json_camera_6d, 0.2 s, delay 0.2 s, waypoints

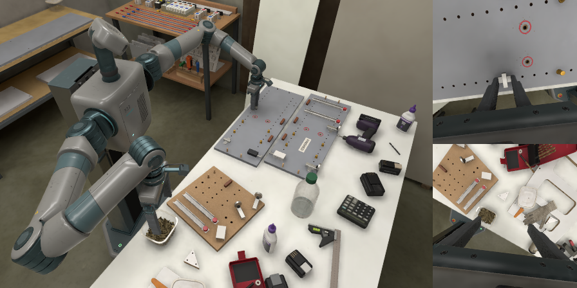R -164 206 933, 2 71 71, -13 70 -70, 122. L 224 -225 1811, 2 70 71, -52 62 -59, 32. Base. Camera 1971, -2 -70 -71
{"right": {"position": [-0.164, 0.206, 0.933], "rotation": [0.991, 0.080, -0.104, -0.130, 0.704, -0.698], "gripper": 0.122}, "left": {"position": [0.224, -0.225, 1.811], "rotation": [0.852, 0.363, -0.377, -0.523, 0.615, -0.590], "gripper": 0.032}, "base": [0.000, 0.000, 0.000]}

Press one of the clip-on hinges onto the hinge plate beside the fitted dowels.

{"right": {"position": [-0.165, 0.207, 0.934], "rotation": [0.992, 0.078, -0.103, -0.128, 0.706, -0.696], "gripper": 0.122}, "left": {"position": [0.223, -0.246, 1.775], "rotation": [0.848, 0.367, -0.382, -0.530, 0.606, -0.593], "gripper": 0.032}, "base": [0.000, 0.000, 0.000]}
